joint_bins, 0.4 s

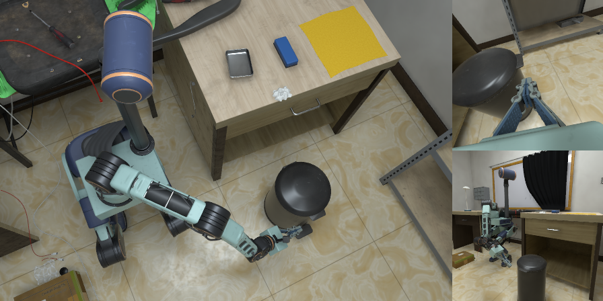R joints -40 82 3 77 -64 -43 -159, 418 582 370, 0 84 -54, 100 1 0, 0. Torso joints 41. Camera 508 117 2010, -31 20 -93, 43 90 5

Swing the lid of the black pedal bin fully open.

124 136 129 116 128 132 132 0 128
